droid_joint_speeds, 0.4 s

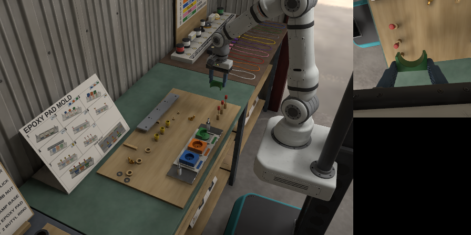R joints 19 9 124 0 46 -104, 434 -128 170, 0 0 -100, 100 -10 0, 55. Torso joints 512. Base. Camera 96 1122 986, 31 -71 -63, -92 -40 0

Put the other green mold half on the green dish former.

[-0.56, -0.23, 0.23, -0.01, 0.00, 1.94, 0.55, 0.000, 0.000, 0.000, 0.000]
